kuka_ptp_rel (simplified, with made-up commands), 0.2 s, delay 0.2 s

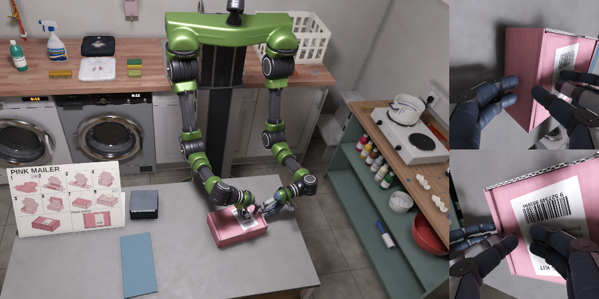R joints -10 23 86 63 -91 110, 582 29 89, -2 41 -91, 4 -91 -41, 13, tips 0 -16 146, 12 15 146, -12 13 146. L joints 10 12 89 83 -90 100, 569 98 69, 13 -67 -73, 13 -72 68, 16, tips 0 18 146, 12 -16 146, -12 -16 147. Torso joints 628. Base. Camera 1407 -377 1354, -68 20 -70, 19 98 9

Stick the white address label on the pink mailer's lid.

R: PTP_REL {A1 -0.15, A2 1.37, A3 -1.88, A4 -0.06, A5 0.36, A6 -0.39}
R: GRIP(14.9)
R: SET_index({index_x 0.0, index_y -1.3, index_z -0.2})
L: GRIP(1.4)
